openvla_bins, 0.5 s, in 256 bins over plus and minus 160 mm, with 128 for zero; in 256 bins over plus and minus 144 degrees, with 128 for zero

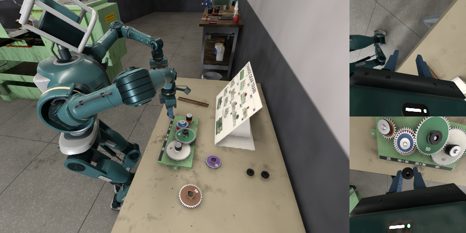R -23 -16 861, 3 75 66, 20 65 -74, 28. L -99 -265 1148, 3 75 66, 98 -15 12, 46. Base. Camera 687, -3 -75 -66

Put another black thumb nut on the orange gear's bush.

128 128 128 128 128 128 1 128 128 128 128 128 128 108 135 72 140
